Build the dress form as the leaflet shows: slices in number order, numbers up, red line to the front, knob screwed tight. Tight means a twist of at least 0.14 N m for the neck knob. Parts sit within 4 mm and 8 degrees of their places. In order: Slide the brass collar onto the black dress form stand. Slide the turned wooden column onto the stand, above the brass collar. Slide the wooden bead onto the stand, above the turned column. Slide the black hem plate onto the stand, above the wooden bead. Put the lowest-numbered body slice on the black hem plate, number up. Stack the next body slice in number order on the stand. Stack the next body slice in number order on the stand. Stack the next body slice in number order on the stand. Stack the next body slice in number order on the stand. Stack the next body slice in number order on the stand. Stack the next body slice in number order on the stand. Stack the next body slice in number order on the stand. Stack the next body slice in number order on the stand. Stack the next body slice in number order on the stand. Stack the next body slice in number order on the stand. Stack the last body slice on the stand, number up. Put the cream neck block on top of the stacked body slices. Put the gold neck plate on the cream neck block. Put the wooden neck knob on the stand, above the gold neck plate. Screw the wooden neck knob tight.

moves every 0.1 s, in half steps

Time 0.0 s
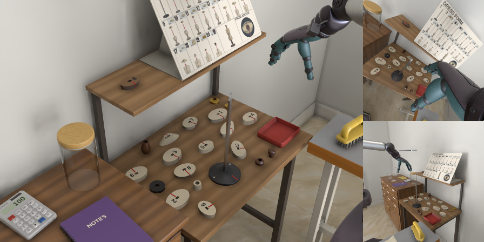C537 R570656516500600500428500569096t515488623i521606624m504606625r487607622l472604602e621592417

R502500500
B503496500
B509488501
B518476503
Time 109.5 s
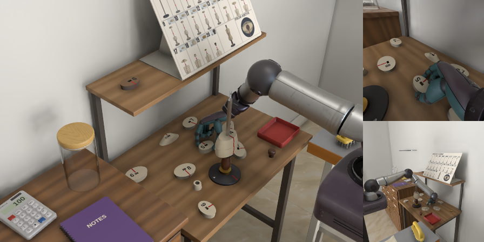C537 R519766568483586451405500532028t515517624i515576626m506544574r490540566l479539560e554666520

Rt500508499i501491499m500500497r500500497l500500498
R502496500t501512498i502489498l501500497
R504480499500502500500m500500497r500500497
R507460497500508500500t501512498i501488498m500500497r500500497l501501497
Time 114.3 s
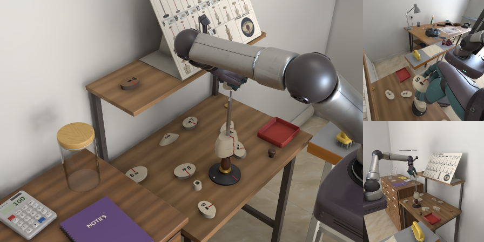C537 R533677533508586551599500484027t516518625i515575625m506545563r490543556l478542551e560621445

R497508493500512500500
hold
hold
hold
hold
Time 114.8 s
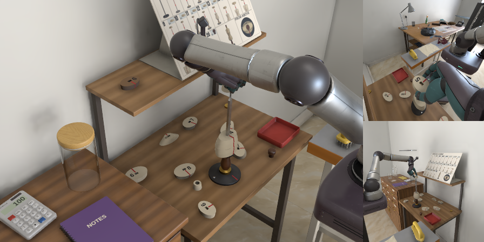C537 R533678533511586551598500479027t516518625i515575625m506545563r490543556l478542551e558623446

hold
R504498501
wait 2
R506506501500502502500
R506514501498506502500t500512498
R506520501
R502522500
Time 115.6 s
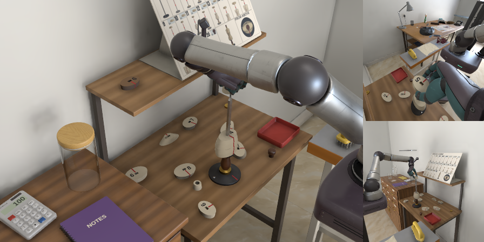C537 R533680533512586550597500477027t515518624i515575625m506545563r490543556l478542551e558623447

R502526498
R502532498
R504538501
R504544501
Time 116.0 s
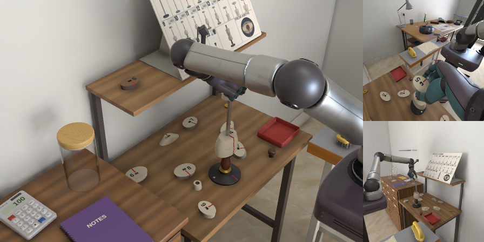C537 R533686533512586549597500477027t515518624i515575625m506545563r490543556l478542551e556625447

R504554501
R502568500
R504586501
R504598501
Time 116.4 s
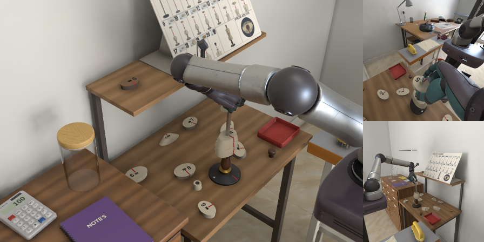C537 R533698533512586549597500477027t515518624i515575625m506545563r490543556l478542551e553630446

R504602501
R504600501
R502588500
R502574500e475552491
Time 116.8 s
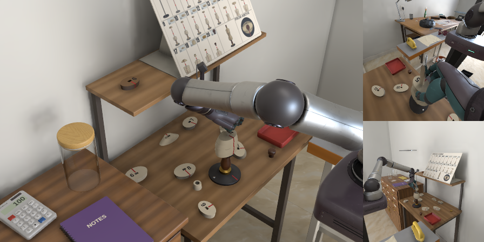C537 R533715533512586550597500477027t515518624i515575625m506545563r490543556l478542551e547638447

R502554498e482544489
R504536499
hold
hold
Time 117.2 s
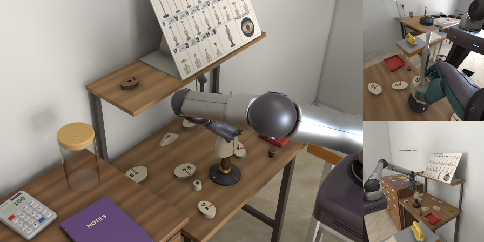C537 R533723533512586550597500477027t515518624i515574625m506545563r490543556l478542551e545644445

hold
R502502500t501509499i501491499
R502502498t500503500i500497500
Rt500499500i500501500
R501502496t500497500i500503500
R499500492500494500500t499495500i500505500
R499494486500486502500t499484499i500517499m500499505r500498504l501498502
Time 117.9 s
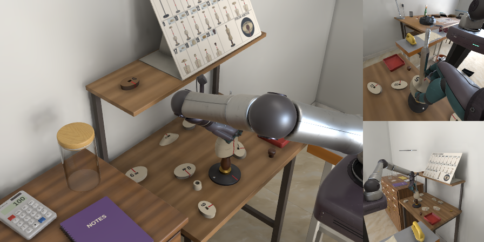C537 R533723532512586549597500477031t516515625i515577625m506545563r490543556l478542551e545644445

R498492477498478502500t500486500i500514500m500499506l500499503
R497492469496470501500t500491500m500500506r500498507l501498506
R497498461496462499500i500502500m500500506r500500504
R498502455496458499500m500500505r500500504l500500503
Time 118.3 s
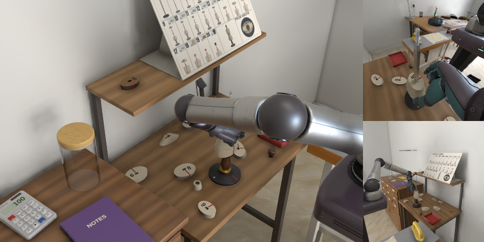C537 R531723527502587549600500494051t515502625i515592625m506544570r490541562l479539557e549640438

R500508453496456499500m500499504r500500502l500500502
R500512453496456499500r500500502l500500502
R502516456496454499500m500500501r500500502
R501520460496454499500
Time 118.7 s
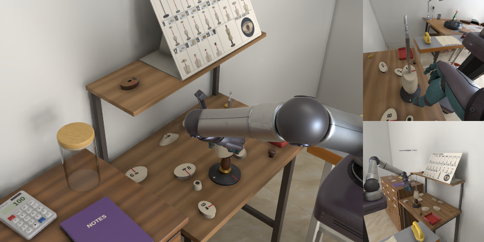C537 R530725519490588546598500521051t515502625i515591625m506543574r490541565l479539559e557635428

R502522464496454499500r500499501
R500524465496454499500
R500526467496454497500
R499526471496454497500
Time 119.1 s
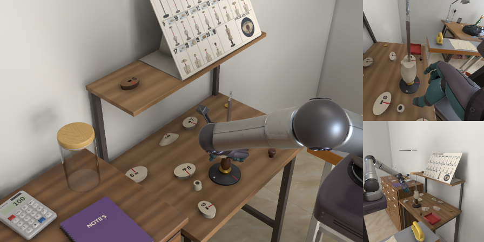C537 R529729512478590539588500548051t515502625i515591625m506544574r490540566l479539559e563632422

R498526475496454497500
R496526477496456497500
R496528479496454497500
R493528481496454497500
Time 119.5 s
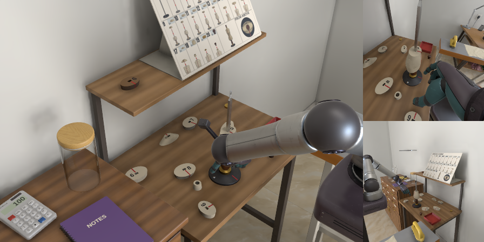C537 R528734508471591530571500570051t515502625i515591625m506544574r490540566l479539559e567631419

R493528482496454497500
R493526482496456497500
R493526484498454498500
R493526484498454498500
